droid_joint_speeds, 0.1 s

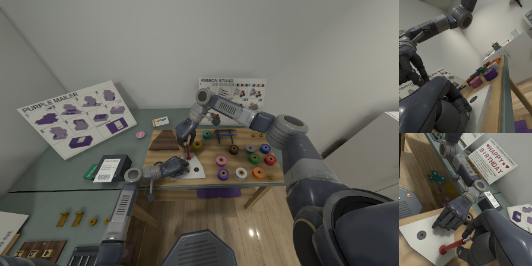R joints 19 78 -81 61 111 -82 -77, 501 -15 138, 0 0 -100, -43 90 0, 7, tips 15 31 124, 15 63 126, 7 43 74, -10 40 66, -21 39 60. L joints 61 10 -68 85 86 -68 -86, 426 -1 29, 17 -63 -76, -20 73 -65, 0, tips 21 -44 80, 17 -47 124, 6 -44 75, -10 -40 66, -23 -38 59. Torso joints 577. Base. Camera 109 -13 638, 67 -10 -73, -15 -99 0

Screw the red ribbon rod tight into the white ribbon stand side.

[-0.10, 0.04, 0.00, -0.16, 0.06, -0.19, -0.28, 0.93, 0.000, 0.000, 0.000, 0.000, 0.000, 0.000, 0.000, 0.000, 0.000, 0.000, 0.000, 0.000, 0.000, 0.000, 0.000, 0.00, -0.01, 0.00, 0.02, -0.02, 0.00, 0.02, 1.00, 0.000, 0.000, 0.000, 0.000, 0.000, 0.000, 0.000, 0.000, 0.000, 0.000, 0.000, 0.000, 0.000, 0.000, 0.000, -0.003, 0.000, 0.000, 0.00]
